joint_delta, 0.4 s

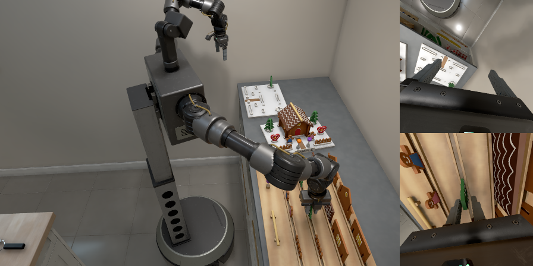R joints 91 67 -122 89 -58 1 -137, 439 -554 67, 0 0 -100, 94 -35 0, 24. L joints -31 130 25 114 -64 25 139, 440 455 333, 0 0 -100, 0 100 0, 110. Torso joints 904. Base. Camera -126 -1092 1189, 17 72 -67, 94 -32 -10

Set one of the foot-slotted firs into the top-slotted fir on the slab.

R500499500499500501500486 B500500500
